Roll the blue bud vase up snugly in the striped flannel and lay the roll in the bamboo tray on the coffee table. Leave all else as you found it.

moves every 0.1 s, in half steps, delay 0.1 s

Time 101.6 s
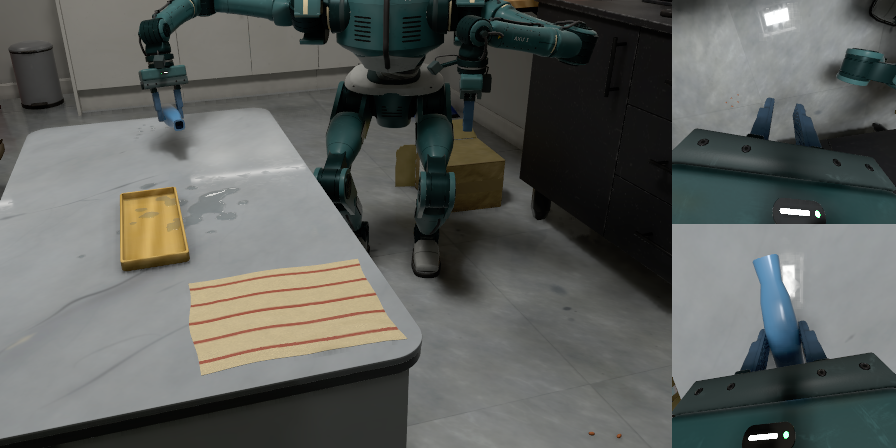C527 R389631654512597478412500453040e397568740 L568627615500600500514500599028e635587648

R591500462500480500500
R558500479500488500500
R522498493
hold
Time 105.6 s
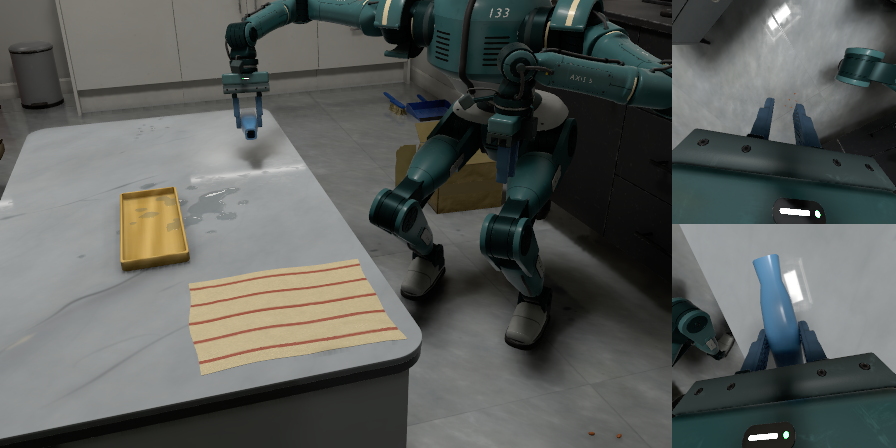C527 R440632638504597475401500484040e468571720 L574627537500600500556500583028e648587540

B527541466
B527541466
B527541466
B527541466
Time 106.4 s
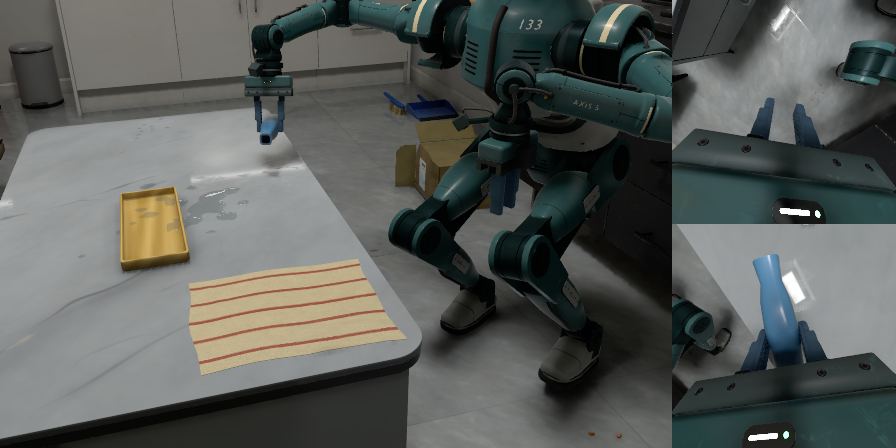C527 R454632628499597474400500504040e498571703 L565627503500600500571500570028e638587491

B526541467
B526540467
B526540467
B526540467
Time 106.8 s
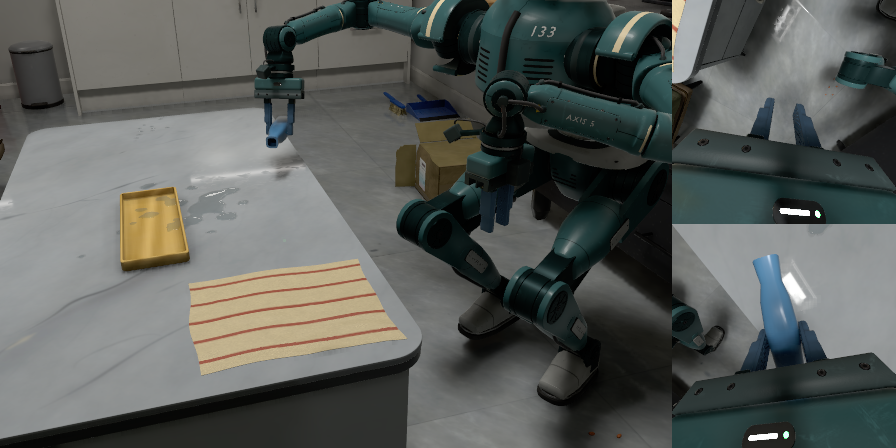C527 R460631623496597475401500514040e511571693 L558627487500600500578500563028e630587467

B525539468
B525538469
B525538469
B524538470
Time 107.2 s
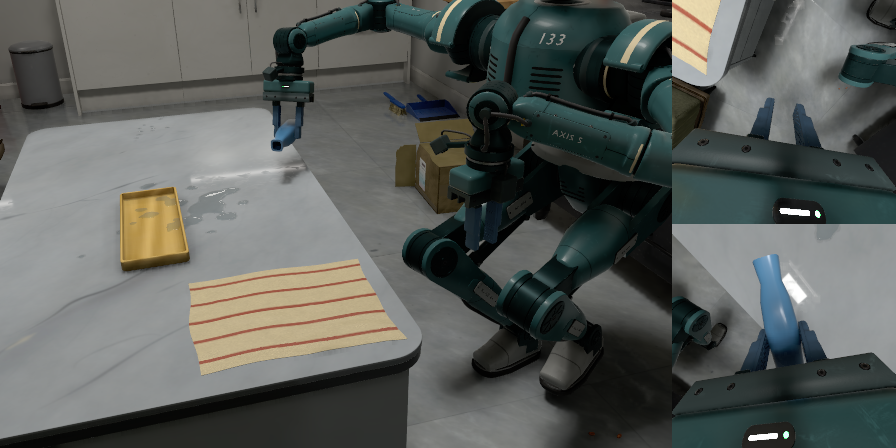C527 R465632617494597475403500523040e522571682 L550627472500600500583500555028e620587446

B523536471
B523535471
B522534472
B521533473
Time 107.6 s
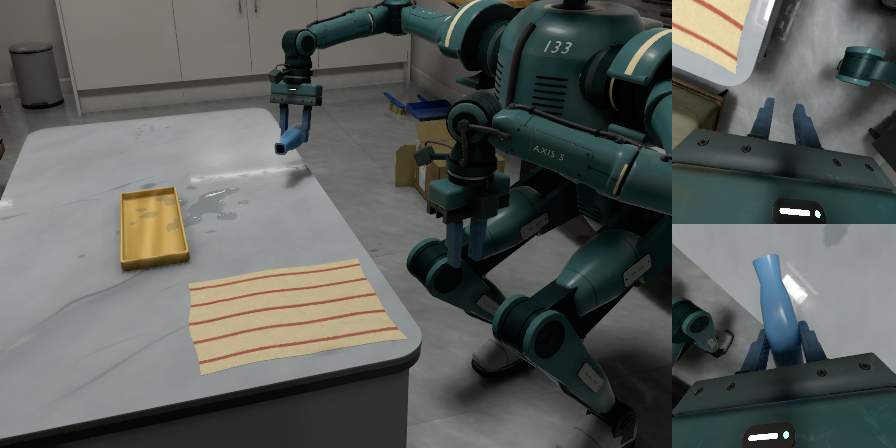C527 R469632611492597476405500531040e532571670 L541627459500600500588500548028e608587427

B520532474
B520531474
B519530475
B519529477
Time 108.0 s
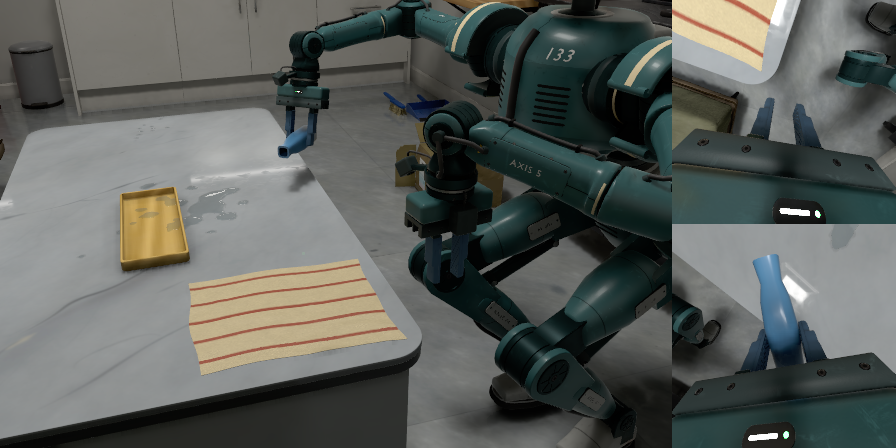C527 R473631605490597476408500539040e540571659 L533627449500600500591500541028e597587411

B518527478
B517526479
B515525480
B514523481
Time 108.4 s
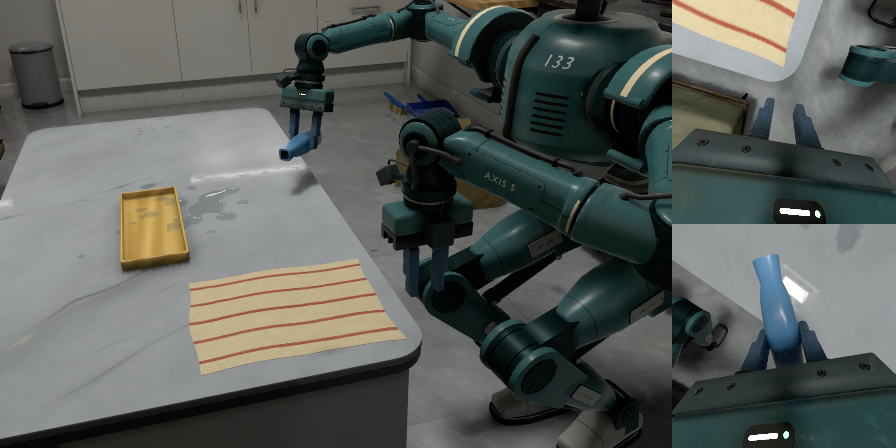C527 R475632600488597477410500545040e546571650 L525627440500600500594500535028e586587398

B513521482
B513520484
B512519485
B511517486
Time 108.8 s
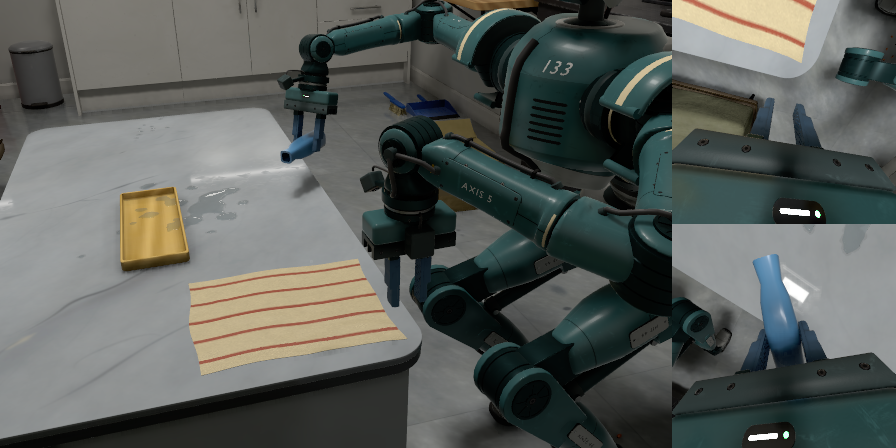C527 R477632596487597478413500549040e551571642 L518627434500600500595500530028e577587389

B509515487
B508514489
B507512491
B507510492
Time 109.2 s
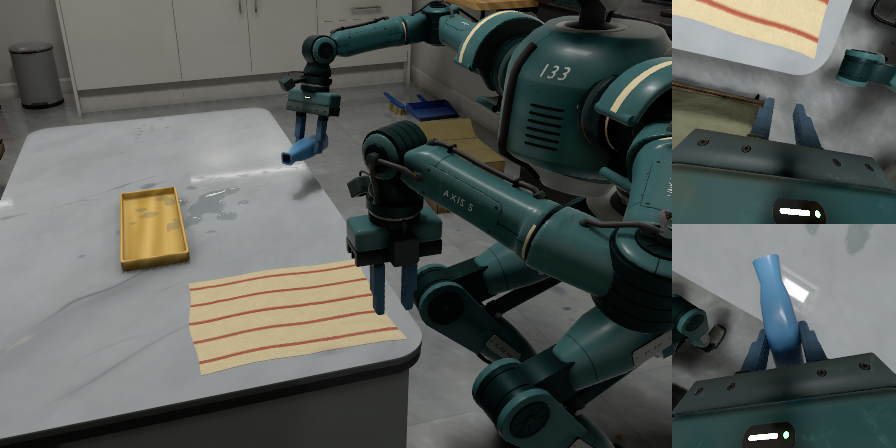C527 R478632593486597478415500552040e554571636 L514627430500600500596500527028e570587382

B506508493
B504507494
B503505496
B502503498
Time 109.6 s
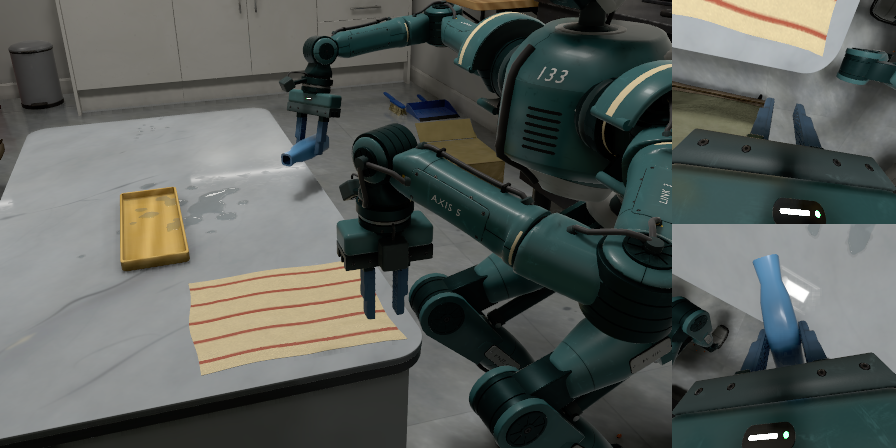C527 R479632592486597478416500554040e555571633 L511627428500600500597500525028e566587378

hold
hold
hold
hold
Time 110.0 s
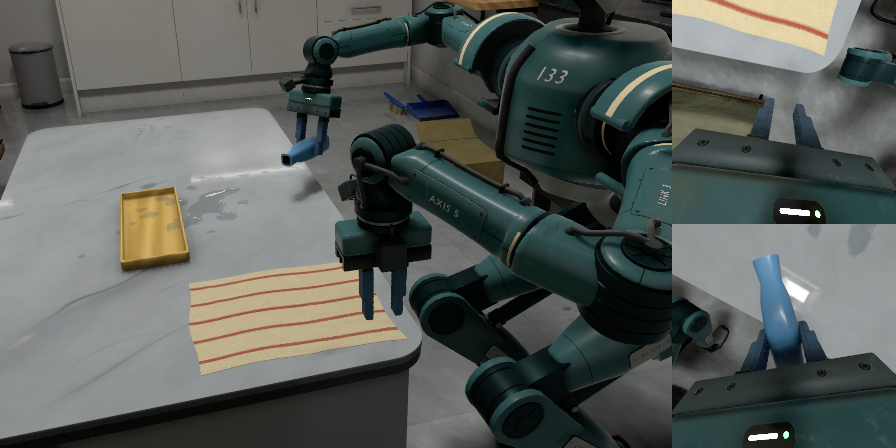C527 R479632592486597478416500554040e555571632 L510627427500600500597500525028e566587378

R501498452500490500500
R501498406500482500500
R501500385500476500500
R503498386500476500500
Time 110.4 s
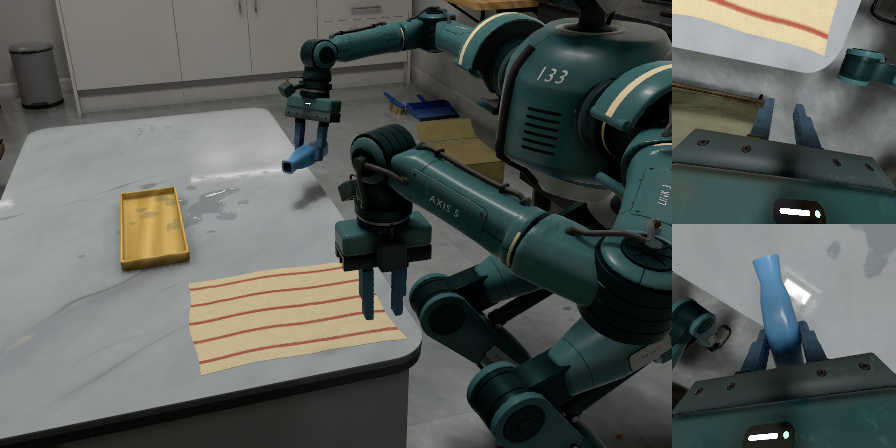C527 R479631579488597478412500547040e551574631 L510627427500600500597500525028e566587378

R503498386500476500500
R501498385499478502500
R501500385497478501500
R503498386500476500500
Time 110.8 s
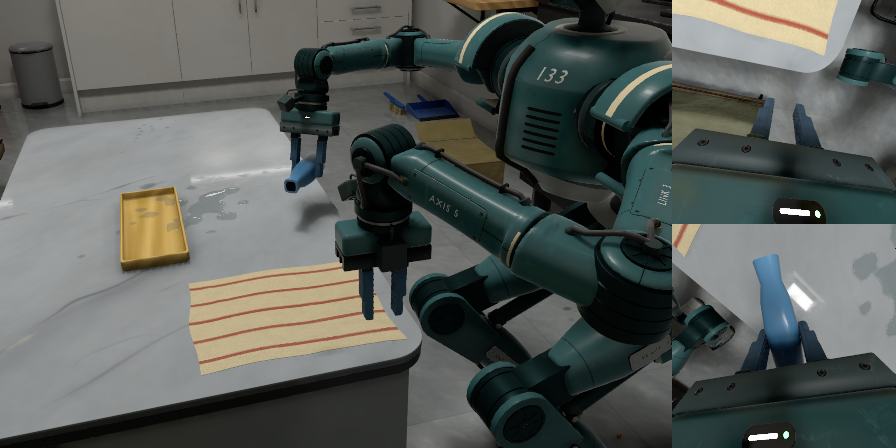C527 R479632555492597476405500531040e536583625 L510627427500600500597500525028e566587378

R501498387500476500500e420532436
R501500387500478500500
R503500386499478502500
R503498386499476502500
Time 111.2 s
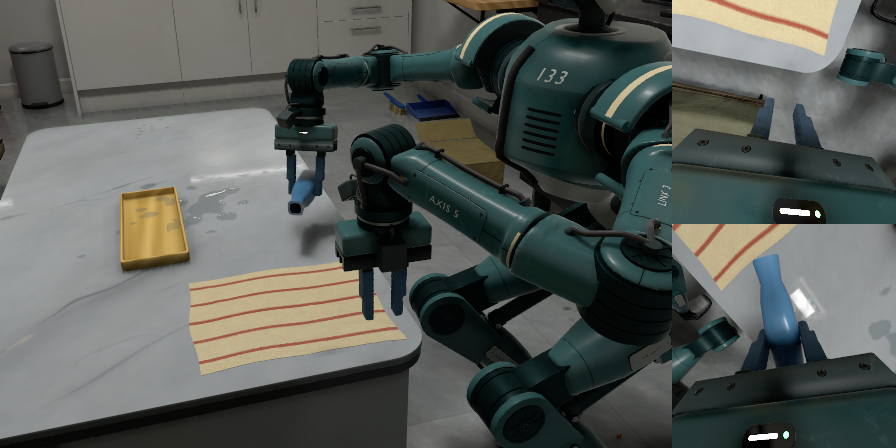C527 R480632531496597475401500514040e519591611 L510627427500600500597500525028e566587378

R501498387500476500500
R501498387500478500500
R501500387500478500500
R503498386497476501500
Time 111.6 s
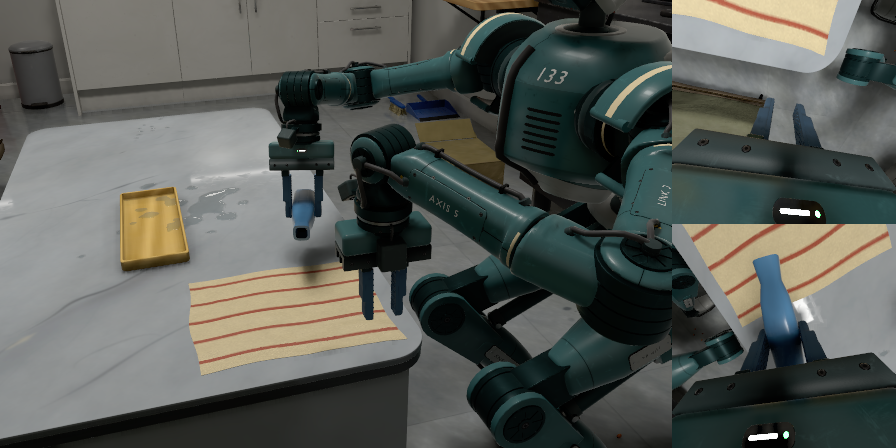C527 R480632507501597475400500497040e506595592 L510627427500600500597500525028e566587378

R501498387497476501500e465496399
R501498387499478502500
R501498387500478500500
R503500396500480500500
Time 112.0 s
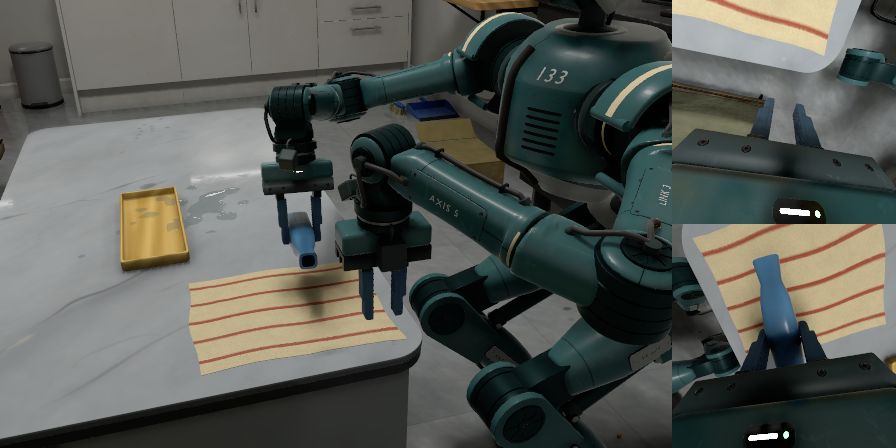C527 R481631483505597475402500480040e498595570 L510627427500600500597500525028e566587378

R501500435499486502500
R500498476
hold
hold
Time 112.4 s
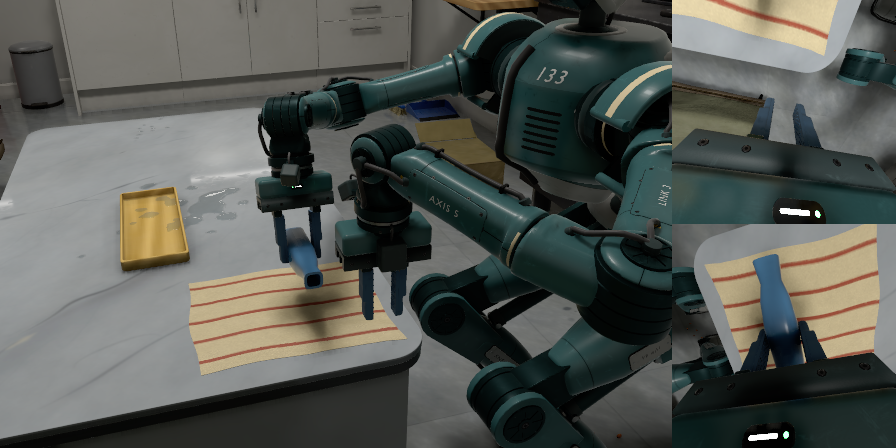C527 R481631471507597475404500472040e497594555 L510627427500600500597500525028e566587378

R495530504
R491560506
R491574506
R491566503500500500500
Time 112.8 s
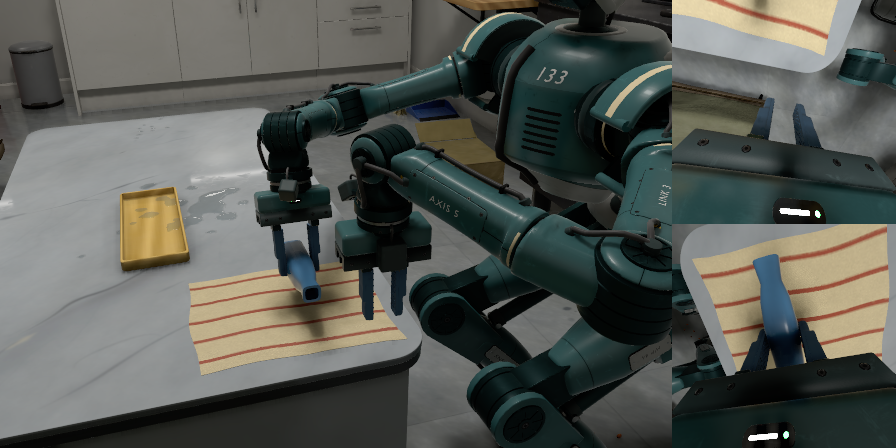C527 R480639472507597475404500472040e498597556 L510627427500600500597500525028e566587378

R493552503
R497536501501500498516
R500518500
R500506500500500500500
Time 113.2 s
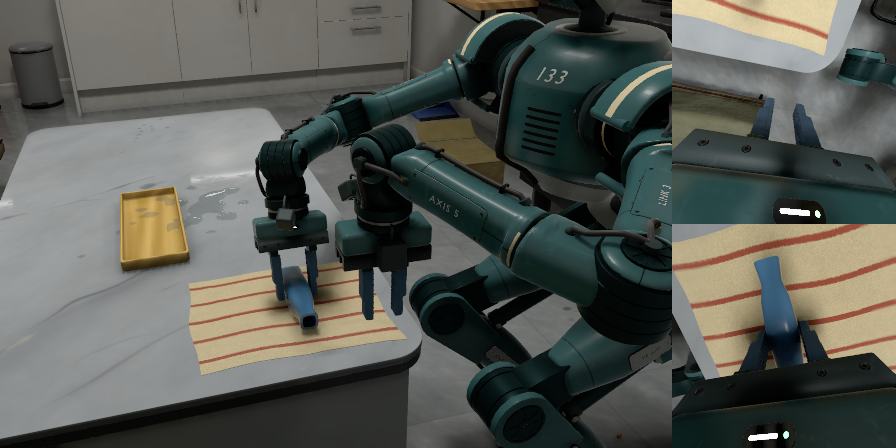C527 R479650472508597476404501472047e499602556 L510627427500600500597500525028e566587378

hold
hold
hold
R501462506512500503500
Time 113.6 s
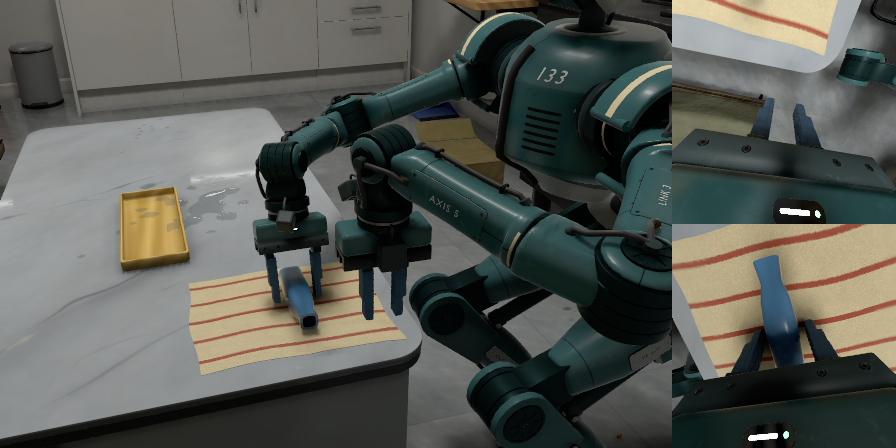C527 R479650472508597475404500472056e500603556 L510627427500600500597500525028e566587378

R504430512522500507472e483446479 L501502506
R519432530523500509500 L505518525
R536464551520500506500 L509536547500498500500
R550486568517500504500 L512546561
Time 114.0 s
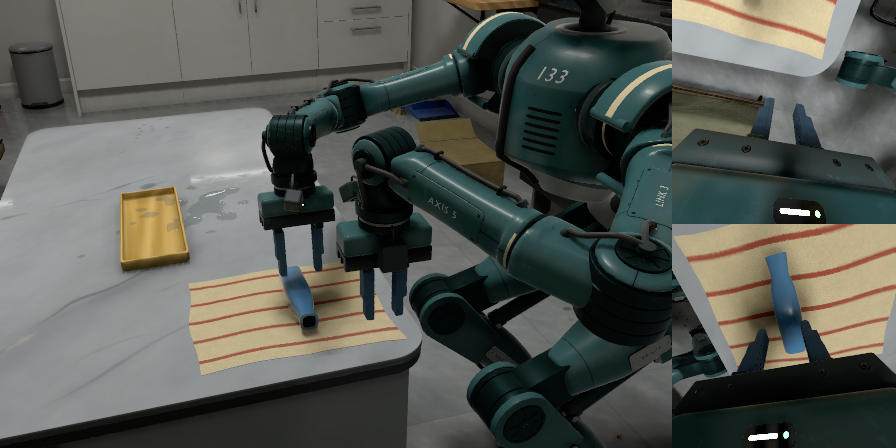C527 R482639477503599488404500472041e497595554 L511629431500600500597500525028e565587378

R558498575515500503500 L512546564500498500500
R558510578513500502500 L513546562500496500500
R556522574511500502500 L512544561
R553538568 L512544561500498500500
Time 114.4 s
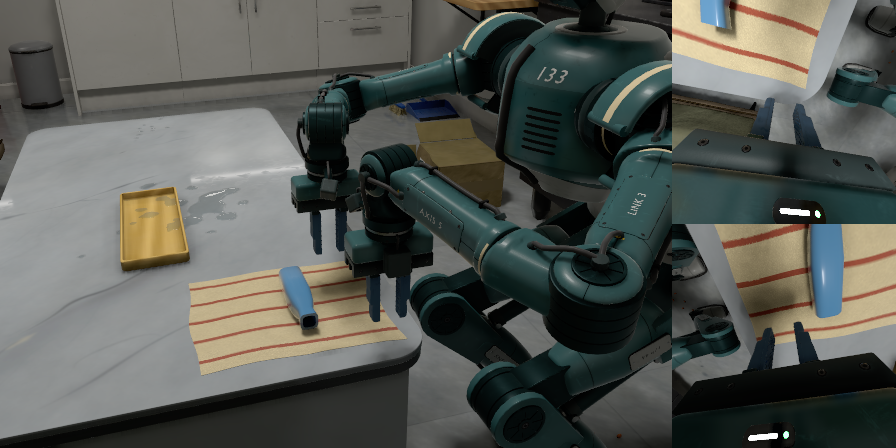C527 R493639492500600498404499472028e498595565 L514639444500600500596500527028e559593383

R547546559 L512542557
R531532536 L507528536500498500500
R513512513 L503510514
hold
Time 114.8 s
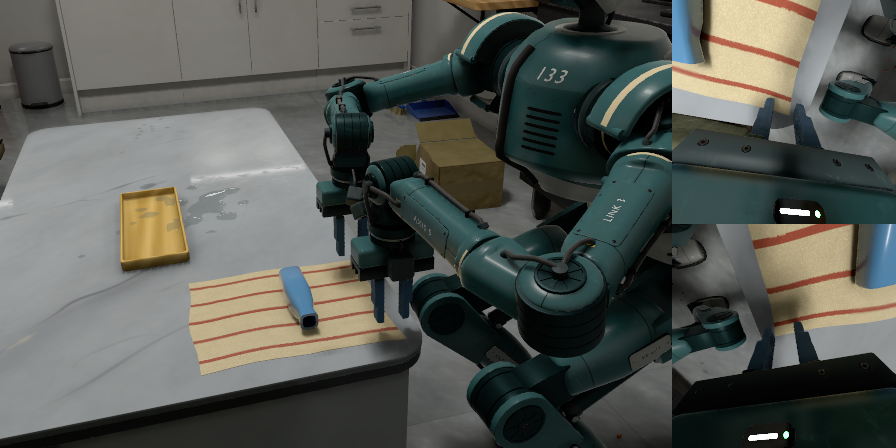C527 R501646502499600500404499472028e501599576 L515646454500600500596500528028e554599389

hold
R500502500
R506510502 L503510499
R512520503 L506520502
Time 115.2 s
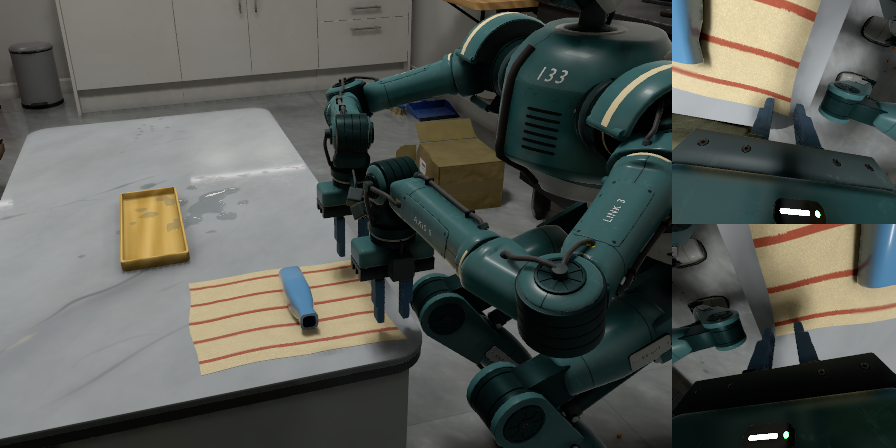C527 R501646502500600500404500472028e501599577 L515646454500600500596500528028e554599389

R508524503 L506526502
R503522499 L502522501
R500520500 L500518500
R500516500 L500514500
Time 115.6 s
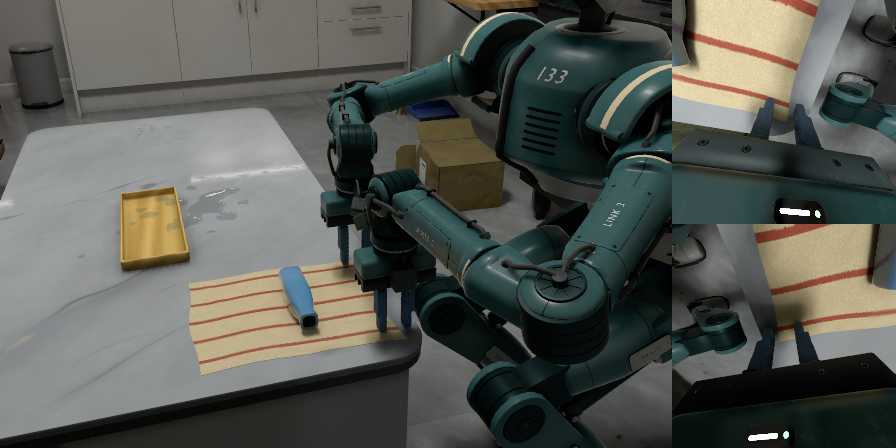C527 R503651503500600500404500472028e502602577 L516651454500600500596500528028e555601389

R500512500 L500514500
R500512500 L500516500
hold
L503516499
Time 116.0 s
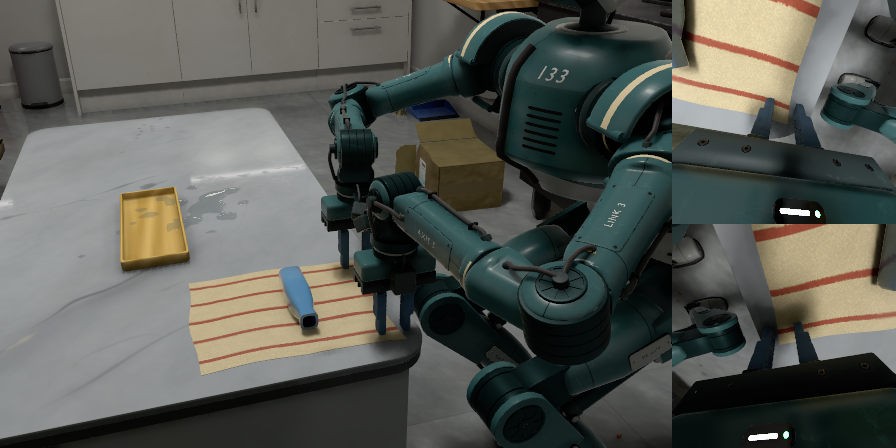C527 R503652503499600500404499472028e503603577 L516652454499600500596501528027e555602389

hold
hold
R502510501501500498493 L503516499501500496493
hold
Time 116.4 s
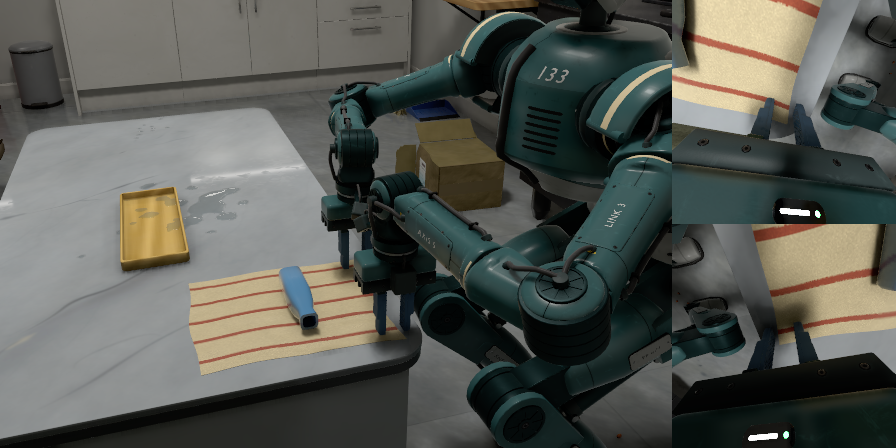C527 R503652503499600500404499472028e503603577 L516652454498600500596502528028e555602389

hold
R502510501501500496493 L506516499501502496493
hold
R503510502501500498494 L506516499501500496494
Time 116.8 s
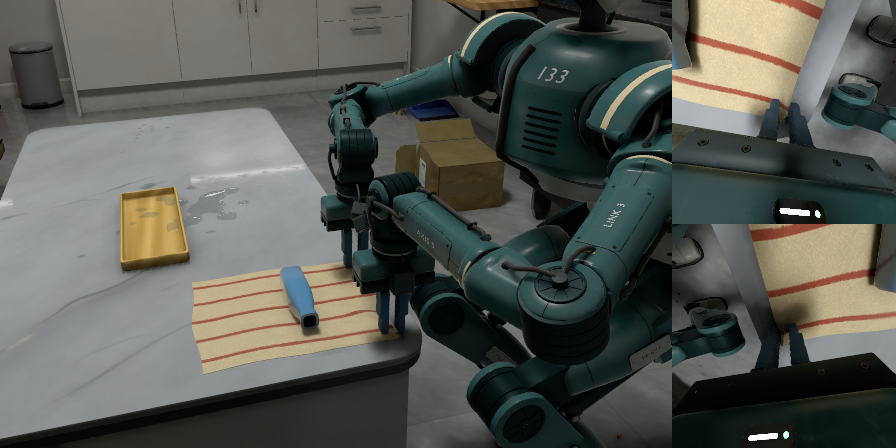C527 R503652503499600499404499472014e503603577 L515652454498600500596502528015e555602389

R503510502501500498500
R503510502501500498497 L507516500501500496497
hold
R502510501501500498497 L506516499501500496497
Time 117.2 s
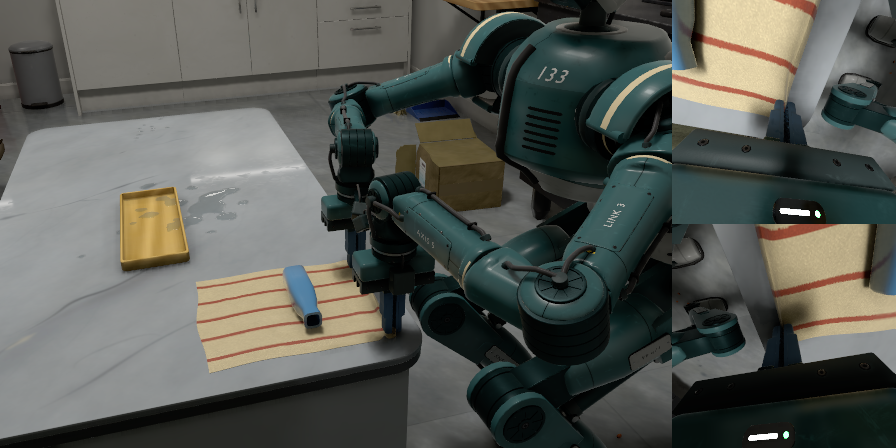C527 R503652503499600499404499472003e503603577 L516652454498600500596502528004e555602389

L506516499
hold
R501510503501500498504
hold
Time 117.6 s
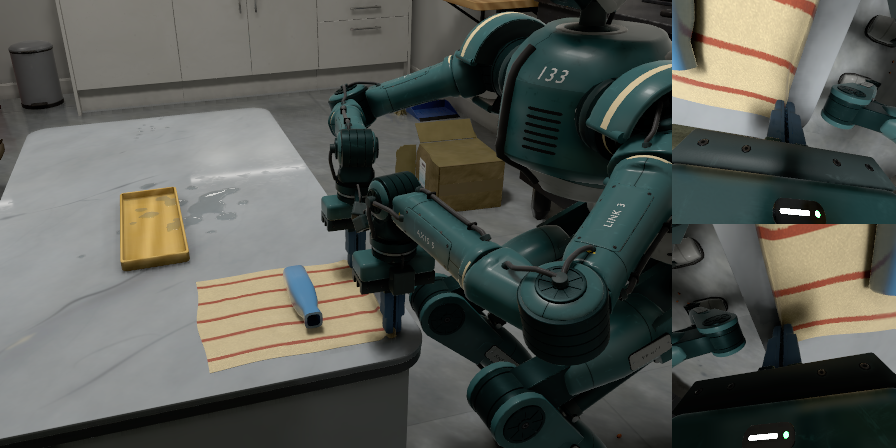C527 R503652503499600499404499472002e503603577 L516652454499600500596501528002e555602389

L506516499499500497504
hold
hold
hold
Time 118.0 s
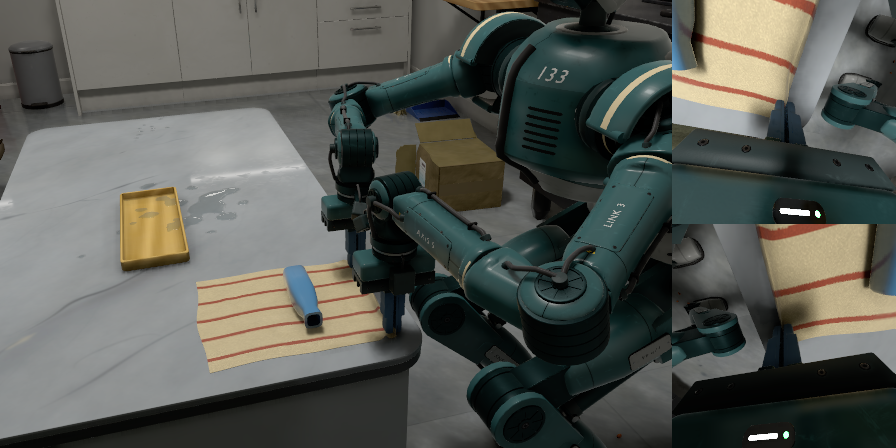C527 R503652503499600499404499472002e503603577 L516652454498600500596502528002e555602389

hold
R517502507 L525506502
R534492511 L545496509
R541484514 L553486512
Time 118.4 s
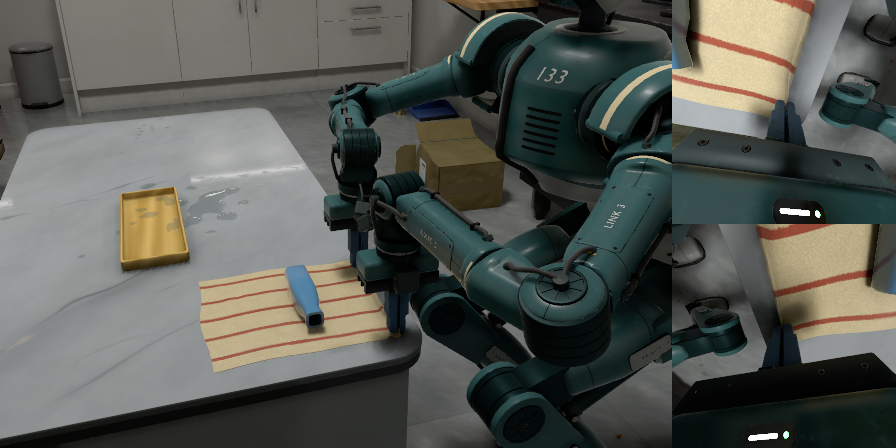C527 R505652503499600500404499472002e503603578 L519652455499600500596501528002e555602389

R537476513 L544474510
R509462504501500498500 L514460505
R480448494 L479448495
R459444486 L458444491
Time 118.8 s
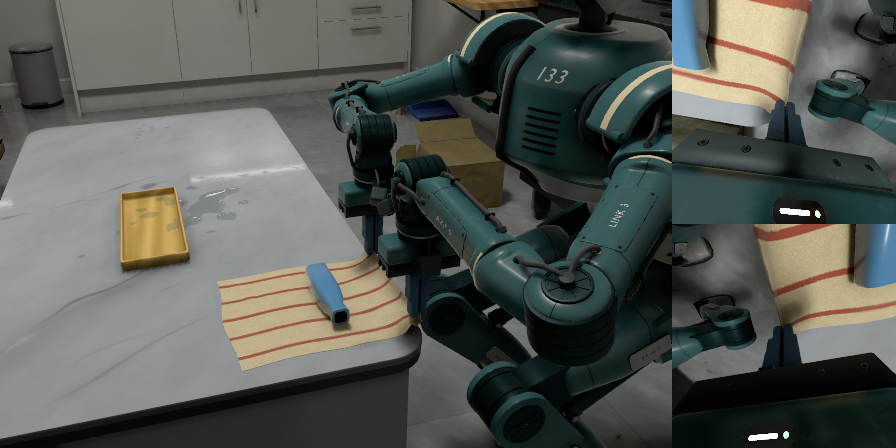C527 R510645505500600500404500472002e503602579 L524645457499600500596500528002e556601388

R451448484 L450448488
R445452482e482452480 L442454485
R440458478e482446483 L436458483e477458506
R437468479e486460481 L435468485e478454507
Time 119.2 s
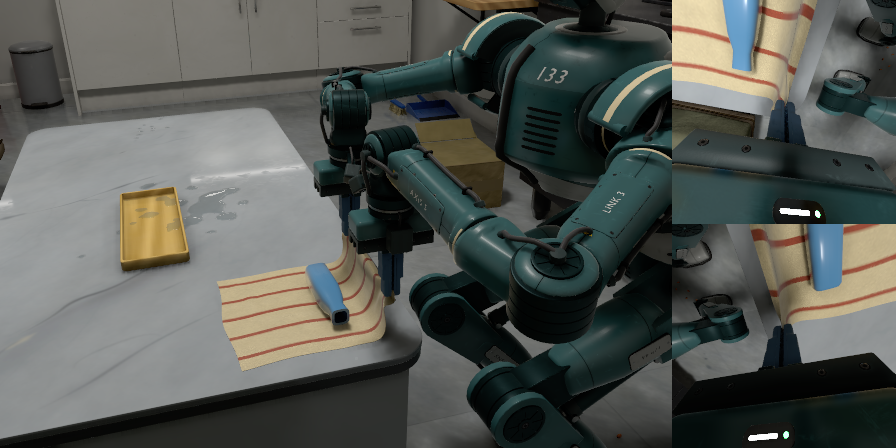C527 R499635501500600500404500472002e499594575 L513634454500600500596500528002e551595389

R437482479 L434480484e482470509
R433498478 L432498483e484488513
R433514478 L432514483e484500516
R439526480 L435528485e481504521
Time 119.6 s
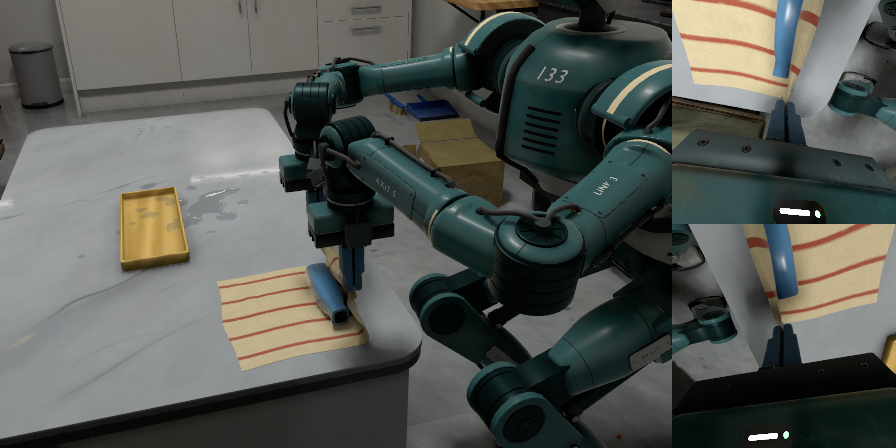C527 R485632496501600500404501472002e497588570 L499631450501600500596499528002e547588392

R447536481 L445538489
R460546487 L458546491
R473550489 L473550494
R487546494 L486544495
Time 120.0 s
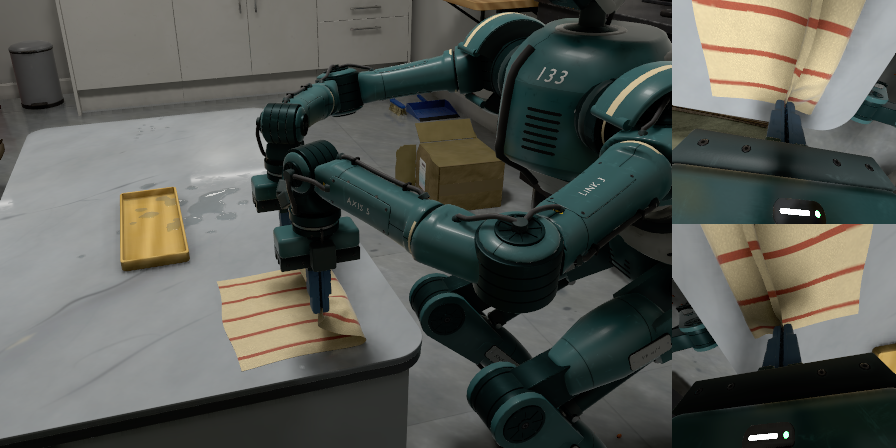C527 R475640493500600500404500472002e496590565 L489640448501600500596499528002e543590396

R495536497499500502519 L496536499501498503519
R500520500 L502522501
R502508501500500500500 L500508500500500500500
hold
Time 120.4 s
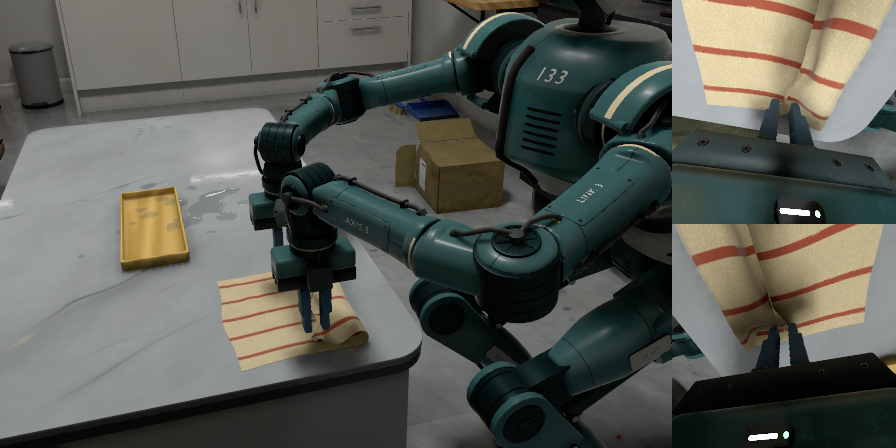C527 R474646492500600500404500472018e497594564 L488646447500600500596500528020e544594397

hold
R500500500
hold
hold
